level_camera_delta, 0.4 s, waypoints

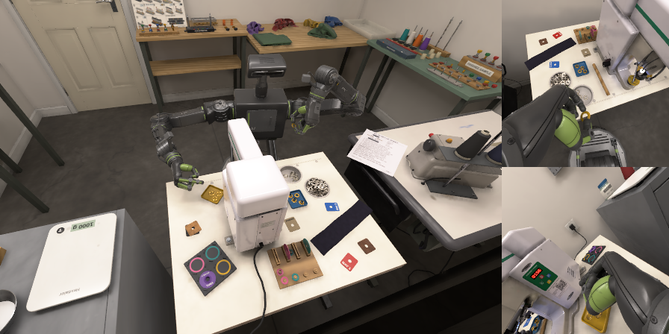R -159 659 529, 95 17 -27, -27 0 -96, 0, tips 21 44 80, 17 48 125, 6 44 74, -10 40 66, -22 39 60. L 197 561 754, -57 79 21, -27 -43 86, 7, tips 18 -31 107, 18 -62 108, 6 -43 70, -10 -41 62, -21 -39 57. Base. Camera 1515, 3 73 68, 100 -4 0

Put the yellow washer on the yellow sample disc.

R500500500t500500500i500500500m500500501r500500500l500500500 L401584425457494518499t500499499i500502499m500500501r500500500l500500500
